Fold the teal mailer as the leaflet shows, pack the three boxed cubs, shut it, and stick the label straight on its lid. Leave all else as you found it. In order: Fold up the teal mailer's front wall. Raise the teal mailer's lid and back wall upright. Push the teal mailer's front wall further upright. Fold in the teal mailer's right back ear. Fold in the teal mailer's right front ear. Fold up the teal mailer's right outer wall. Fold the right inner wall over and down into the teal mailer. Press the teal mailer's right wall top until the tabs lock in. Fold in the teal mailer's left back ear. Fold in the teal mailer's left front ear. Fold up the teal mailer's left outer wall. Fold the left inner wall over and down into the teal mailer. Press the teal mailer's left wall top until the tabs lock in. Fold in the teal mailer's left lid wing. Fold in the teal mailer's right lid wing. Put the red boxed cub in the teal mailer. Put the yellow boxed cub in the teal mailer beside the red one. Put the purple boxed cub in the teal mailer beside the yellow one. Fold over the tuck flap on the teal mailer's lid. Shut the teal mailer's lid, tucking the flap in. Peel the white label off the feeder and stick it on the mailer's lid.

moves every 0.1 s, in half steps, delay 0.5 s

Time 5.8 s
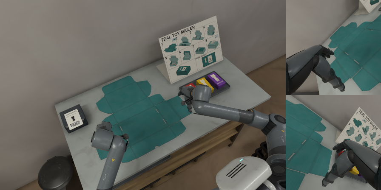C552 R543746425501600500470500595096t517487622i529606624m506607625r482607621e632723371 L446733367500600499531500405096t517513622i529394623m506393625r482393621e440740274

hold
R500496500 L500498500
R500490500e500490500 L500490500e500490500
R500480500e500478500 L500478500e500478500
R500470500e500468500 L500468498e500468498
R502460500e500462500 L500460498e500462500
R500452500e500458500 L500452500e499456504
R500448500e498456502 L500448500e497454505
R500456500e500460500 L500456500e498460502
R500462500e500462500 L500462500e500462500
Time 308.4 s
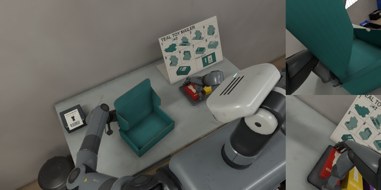C552 R558762454489599493448500586096t517478617i530611621m506615620r481612618e632664389 L463756402525596510428526435085t517504624i528403625m506403625r487459567e441684303

Rt500501500m500496500r500496500
Rm500495500r500499500
Rm500495500r500501500
Rm500494501
Rt500503501i500498500m500499500r500500499
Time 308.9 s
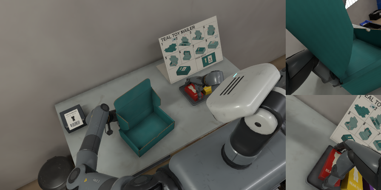C552 R558762455489599494448500586096t517481619i529606623m506607624r482604621e632664389 L463756402525596510428526435085t517504624i528403625m506403625r487459567e440684303

Rt500507502i500497501r500499500
Rt500511504i500495502m500499500r500498500
Rt500510503m500497500r500497501
hold
Ri500495502m500496501
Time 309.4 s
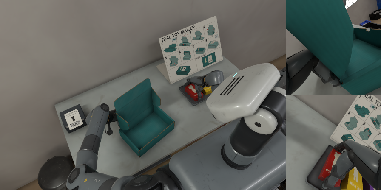C552 R558762455489599494448500586096t517481619i529606623m506601625r482604621e632664389 L463756402525596510428526435085t517504624i528403625m506403625r487459567e440684303

Rt499506501i500493502m500495501
hold
R500480500
R500436500i500495502
R497404495500498498500
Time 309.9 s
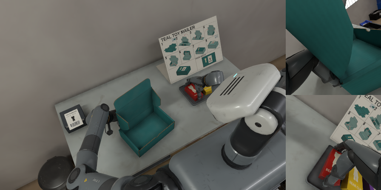C552 R558762454489599494448500586096t517486621i529606624m506603624r482603621e632664388 L463756402525596510428526435085t517504624i528403625m506403625r487459567e441684303

R489402480499496496500
R476426458499494494500
R459458427497488488500i500494502
R446484404496484484500e494484508
R437496393496484484500
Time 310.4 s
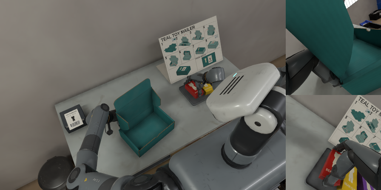C552 R558750454490599494448500586096t517486620i529605624m506602625r482602621e635655389 L463756403525596510428526435085t517504624i528403625m506403625r487459567e441684303

R436500387494484483500
R439500385492486483500
R443496384491490486500
R447496383487496487500
R444496388486500491500e452530523
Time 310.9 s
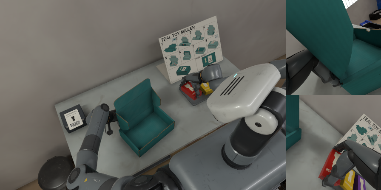C552 R546739434501600491440508579096t517486620i529605624m506602625r482602621e636648390 L463756402526596510428526435085t517504624i528403625m506403625r487459567e440684303

R430494399490500500500
R416494410492502508500
R407494416493504514500
R403496432495502515500e426556506
R402498454503500514500e421546505
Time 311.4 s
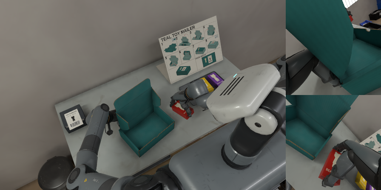C552 R531738402514597482436523574096t517486620i529605624m506602625r482602621e626655395 L463756402525596510428526435085t517504624i528403625m506403625r487459567e440684303

R400498475509500514500e418540502
R401498489511502514500t499505501i500494502e419536496
R402498493513500513500e420532491
R403498495515500513500e419526487
R417508496513500511500e431522485
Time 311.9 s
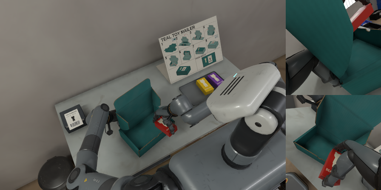C552 R508737383505597478435520574096t517486620i529605624m506602625r482602621e611668398 L463756402525596510428526435085t517504624i528403625m506403625r487459567e441684303

R448526497508500508500e458520485
R476544501
R494556501
R502562502 L502498502
R504568501
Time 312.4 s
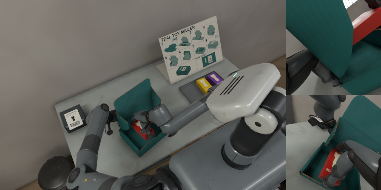C552 R479738380493599490434503575096t517486620i529605624m506602625r482602621e584678396 L463756402525596510428526435085t517504624i528403625m506403625r487459567e441684303

R502564500e496522482 L500500500
R500556498e495516485
R500540500e495512489
hold
hold
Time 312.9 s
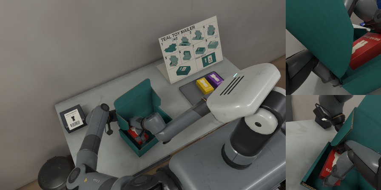C552 R476753380491599492434500575096t517486620i529605624m506602625r482602621e581685391 L463756403525596510428526435085t517504624i528403625m506403625r487459567e441684303

Rt499503501i500496502 L500500498
R500500500t500501500i500498500m500499500r500499500
Rt500500499i500501500m500501500r500501500
Rt500500499m500502500r500502500
Rt500499499i500502499m500502500r500503500
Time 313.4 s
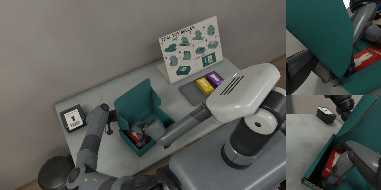C552 R476762380491599492434500575096t517486620i529605624m506602625r482602621e580687388 L463756402525596510428526435085t517504624i528403625m506403625r487459567e441684303

Rt500498499i500503499m500503500r500503500
Rt500496499i501505497m500506499r499505499
Rt500495498i501507496m500509496r499508496
Ri501507496
Rt500499500i501505497
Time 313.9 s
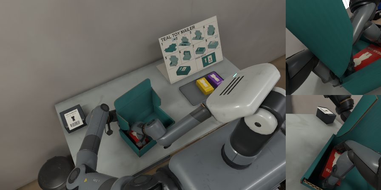C552 R476762380491599492434500575096t517483619i529606623m506603625r482604621e580688388 L463756402525596510428526435085t517504624i528403625m506403625r487459567e441684303

R500494500t500502501i500504497m500504498
R500458500i500504497m500505498r500501500
R502418500i500504498
R510402500m500504499e515462531
R522408499498500498500e522458532
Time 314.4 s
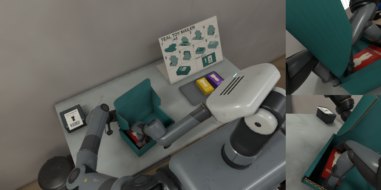C552 R476762380491599492434500575096t517478617i529610622m506610622r481612618e580688388 L463756402525596510428526435085t517504624i528403625m506403625r487459567e441684303

R560438503492500492500m500502500e549462528
R598470507487500487500m500499501e581464523
R621486510482500486500e600462516 L502500502
R623488511482500486500e603452512
R617494527488498482500m500499500
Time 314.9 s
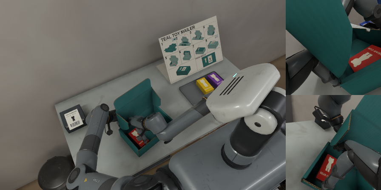C552 R478743380491599491434501575096t517480618i529610622m506615620r481614617e584680394 L463756402526596510428526435085t517504624i528403625m506403625r487459567e441684303

R605500546496496482500
R598502562500496484500 L498500498
R594504573502498483500
R583506586506498488500e555444490
R569506595510498498500e548448487
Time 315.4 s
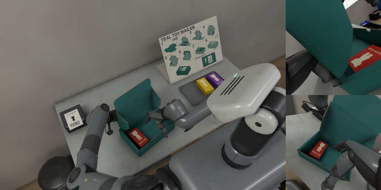C552 R508738383503598478435519574096t517480618i529610622m506614621r481614617e609669398 L463756403526596510428526435085t517504624i528403625m506403625r487459567e441684303

R559504606512500506500
R553502609512504510500
R559502606512508508500
R567502600510512506500i500503498
R573500598510516506500i500503498
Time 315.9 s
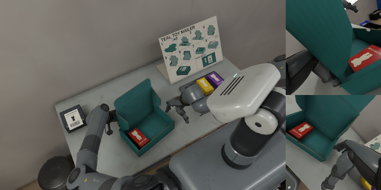C552 R532739404514598483436522573096t517480618i529610622m506614621r481614617e627654395 L463756402526596510428526435085t517504624i528403625m506403625r487459567e441684303

R577500596510518506500i500503498
R579500595509518504500
R579500595507518505500e509484494
R578500593507518505500
R575502590507518505500
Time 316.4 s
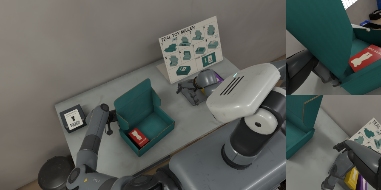C552 R549739433506599492441510580096t517480618i529610622m506614621r481614617e636647390 L463756402526596510428526435085t517504624i528403625m506403625r487459567e441684303

R556526567507514503500
R532546540505508503500
R514538515
R503514503
hold
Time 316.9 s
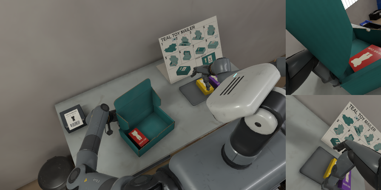C552 R571739459501600498455502589096t517480618i529609622m506614621r481614617e639644387 L463756402526596510428526435085t517504624i528403625m506403625r487459567e441684303

R500500498
Rt500499500i501505497m500501500r500501499
R504514499t500498499i501508495m500502498r500502499
R506528499i501508495
R505532497i501507496m500501499r500501499
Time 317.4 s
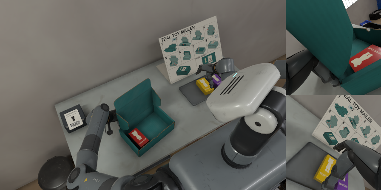C552 R575746465499600500458500591096t517480618i529609622m506614621r481614617e638649388 L463756402525596510428526435085t517504624i528403625m506403625r487459567e441684303

R505530497
R505530497
R502528498500502500500
R502526500
R500526500
